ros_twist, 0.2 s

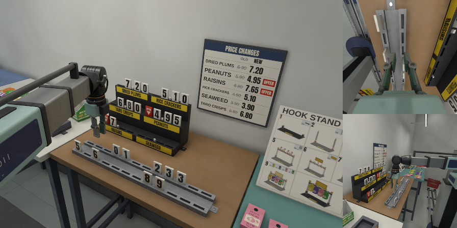R 313 -618 107, 0 0 -100, -1 -100 0, 20. Base. Camera -296 -53 612, 41 -78 -46, -87 -49 5

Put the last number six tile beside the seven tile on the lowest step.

twist: {linear: {x: -0.055, y: 0.121, z: -0.069}, angular: {x: 0.00, y: 0.00, z: 0.00}}
gripper: {position: 0.020}
cmd_vel: {linear: {x: 0.000, y: 0.000}, angular: {z: 0.00}}
